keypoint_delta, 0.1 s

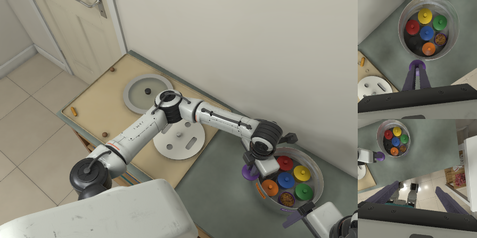R 261 653 63, 0 100 0, 46 0 -89, 128. L 220 873 337, 6 100 4, 39 1 -92, 12. Base. Camera 1808, -2 85 53, 100 3 0

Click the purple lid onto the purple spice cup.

R500500500500500500500500500 L544496475499500507512500487 B500500500
